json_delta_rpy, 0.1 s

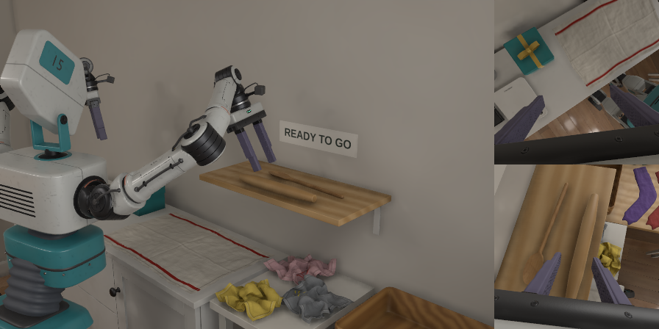R 401 -494 420, 8 -41 -91, -98 12 -14, 60. L 471 244 397, 1 -23 -97, -60 -78 18, 128. Base. Camera -827 -1206 839, 81 51 -29, 53 -85 -1

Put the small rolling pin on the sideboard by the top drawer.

{"right": {"position": {"x": -1.1, "y": -2.3, "z": -2.1}, "rotation": {"roll": -0.4, "pitch": 0.2, "yaw": -0.6}}, "left": {"position": {"x": 2.3, "y": 2.5, "z": -4.5}, "rotation": {"roll": -0.5, "pitch": 0.7, "yaw": 3.3}}}
